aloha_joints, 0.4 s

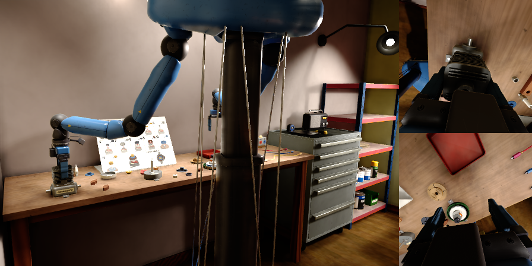R joints -8 37 73 0 -110 8, 635 -144 215, 0 0 -100, 0 -100 0, 94. L joints 75 23 75 0 -98 36, 210 691 94, 0 1 -100, 93 35 0, 77. Torso joints 825. Base. Camera -1098 384 464, 96 -23 -15, -23 -97 1
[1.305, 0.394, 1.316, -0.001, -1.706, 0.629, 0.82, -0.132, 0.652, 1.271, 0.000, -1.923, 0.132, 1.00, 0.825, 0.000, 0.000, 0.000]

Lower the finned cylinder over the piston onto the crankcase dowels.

[1.306, 0.394, 1.298, 0.002, -1.690, 0.629, 0.72, -0.136, 0.655, 1.267, -0.002, -1.923, 0.135, 1.00, 0.825, 0.000, 0.000, 0.000]
